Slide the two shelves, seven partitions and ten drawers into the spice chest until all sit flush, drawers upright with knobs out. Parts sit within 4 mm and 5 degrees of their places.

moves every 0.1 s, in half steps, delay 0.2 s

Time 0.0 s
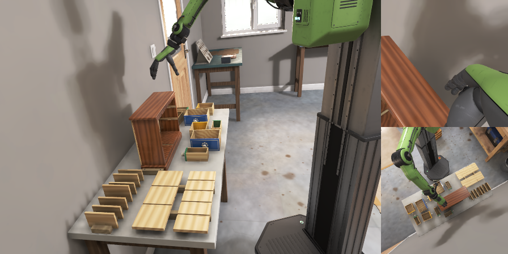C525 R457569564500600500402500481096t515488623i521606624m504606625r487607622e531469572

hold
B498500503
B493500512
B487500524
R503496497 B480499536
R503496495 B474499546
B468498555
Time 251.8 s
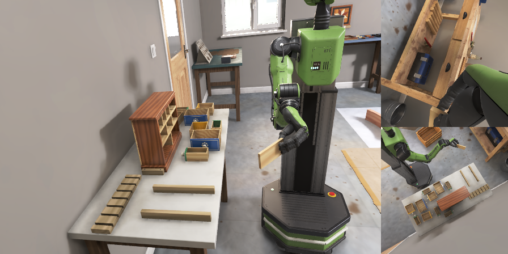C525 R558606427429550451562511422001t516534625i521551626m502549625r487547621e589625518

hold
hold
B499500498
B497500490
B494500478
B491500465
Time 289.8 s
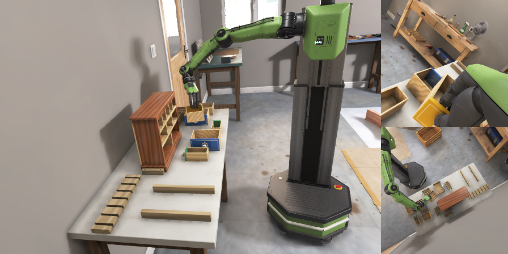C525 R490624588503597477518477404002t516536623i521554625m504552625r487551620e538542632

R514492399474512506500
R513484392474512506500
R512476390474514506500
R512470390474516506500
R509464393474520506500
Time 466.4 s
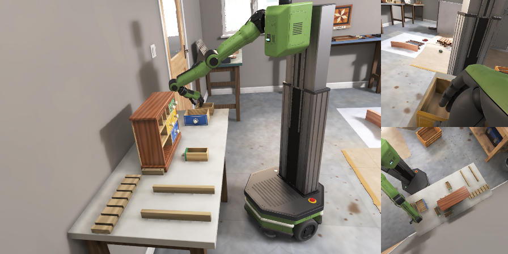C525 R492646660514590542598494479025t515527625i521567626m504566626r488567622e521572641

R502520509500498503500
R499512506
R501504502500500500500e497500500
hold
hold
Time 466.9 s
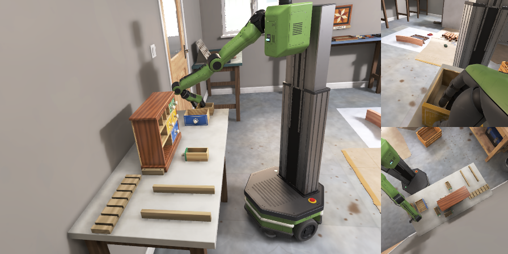C525 R492652662509590543598498482025t515527625i521567626m504566626r488567622e525578643

Rt499506500i500495500m500495500r500495500
Ri500494500m500494500r500494500
Rt500506500m500494500r500494500
Rt500505500i500494500m500494500r500494499
Rt500505500i500494500m500494500r500494499
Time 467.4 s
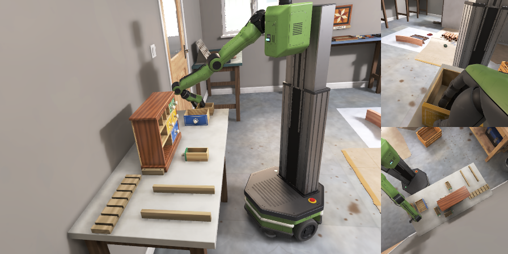C525 R492652662509590543598498482017t515531625i521563626m504563626r488563622e524577643

R500500500t500500499i500494500m500494500r500494500
Ri500494499m500494499r500495500
Rt500501500i500495500m500498499r500495500
Rt501515496i500494497m500497498r500494500
Rt503529490i499489495m500495497r500496500
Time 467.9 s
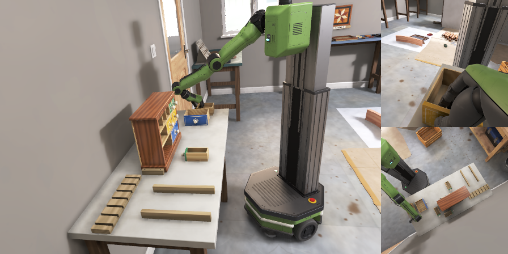C525 R492652662509590543598499482007t515533624i521555626m504555626r488555622e524577643

Rt505536483i499484491m500492496r501494497
Rt504533484i499482491r501493496
Rt503533484i499480491m501490496
Rr501494497
Rr501495498
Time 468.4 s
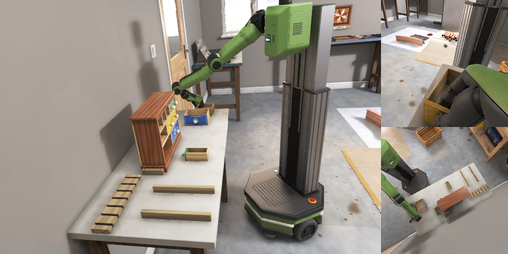C525 R492652662509590543598498482002t516537624i521555625m504554625r487552622e524577643

Rt504532484i500480490m500491495
Rt504533484
Rm500492495r501496498
Rt503533484m500492496
Rt502533484
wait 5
R499496498
R499482498e499480498
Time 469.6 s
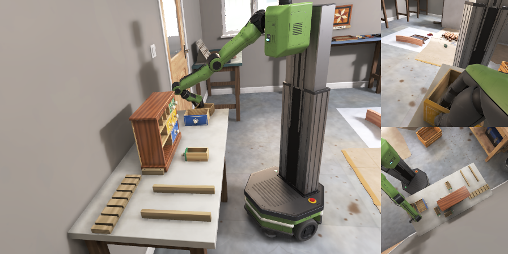C525 R492652662509590543598498482002t516537624i520554625m504553625r487550621e524577643

R500466500e499464498
R500452500e501458502
R503448500e504460502
R502452499e500456500
R502466499e495454497
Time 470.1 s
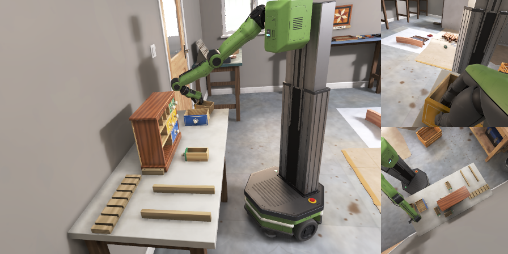C525 R492644662509590543598498482001t517538624i520556626m503553625r487550621e525571643

Re495472497
hold
hold
hold
hold
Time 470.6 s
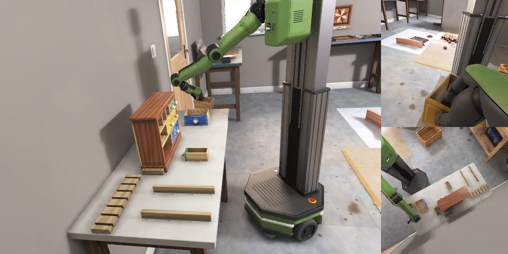C525 R492639662509590543598499482001t517538624i520556626m503553625r487550621e524563642

R494494505507506505500
R486490508514514512500
R482484512519522518500
R477480516526528523500
R475478517528532529500
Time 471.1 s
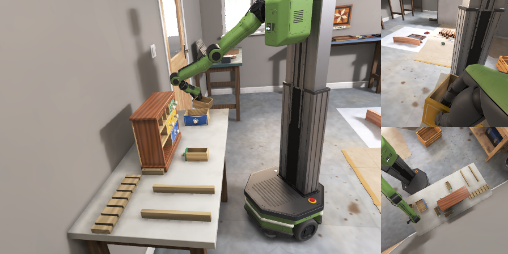C525 R490637664507587548597506475001t517538624i520556626m503553625r487550621e525563643

R475476517529534530500
R478474518529536530500
R478474515528536532500
R480474513525538531500
R482472512525538531500
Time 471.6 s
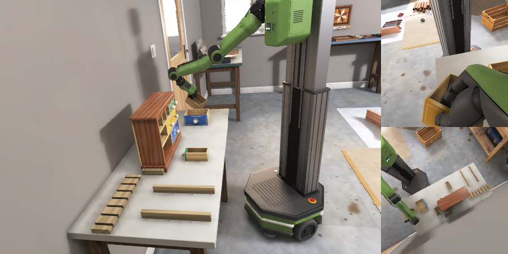C525 R484631669504573569579540453001t517538624i520556626m503553625r487550621e527566647

R483472511523538532500
R486472508523540532500
R485470507521540532500
R487470506519540533500
R488472504518540535500
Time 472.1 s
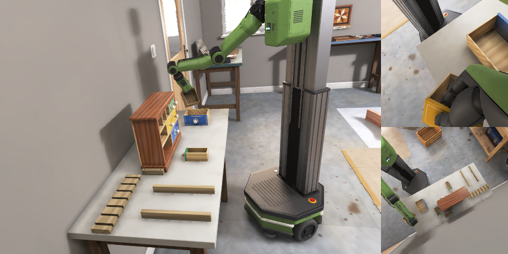C525 R479623673513558581542570443001t517538624i520556626m503553625r487550621e529568651

R490472503516540533500
R491470502515542534500
R492470499513542536500
R490470498510542535500
R490470498510542535500
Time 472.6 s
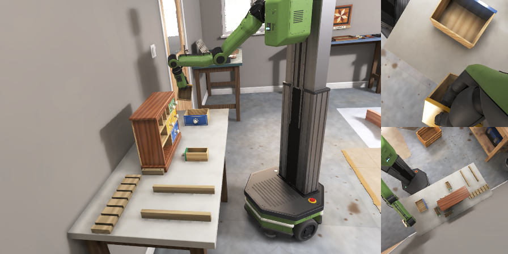C525 R477615674527551582495585448001t517538624i520556626m503553625r487550621e532570654

R492470496509542537500
R493470495506540536500
R495470494504540537500
R494470492503542539500
R494468489500542538500
